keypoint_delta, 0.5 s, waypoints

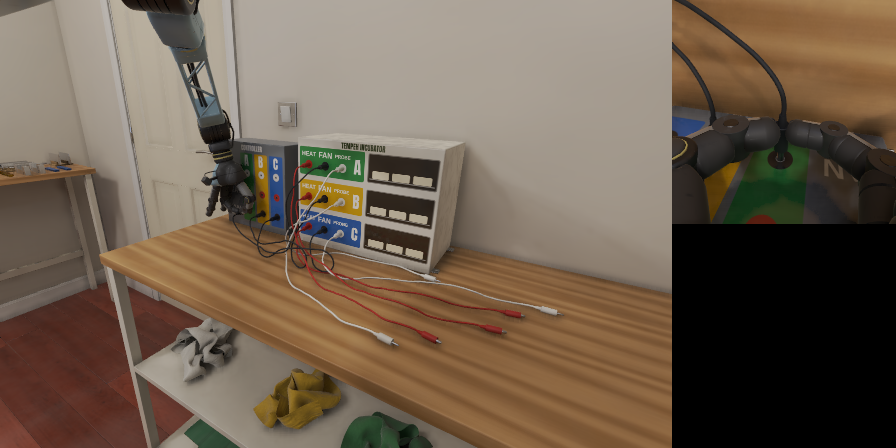R -310 341 1054, 22 98 1, -84 18 51, 4, tips 0 -16 159, 30 123 159, 0 11 161, -30 118 163. Camera 1222, 1 33 94, 100 -3 0

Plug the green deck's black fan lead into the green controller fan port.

R504498503510495537516493530t500522485i500504496m500466473r500508492
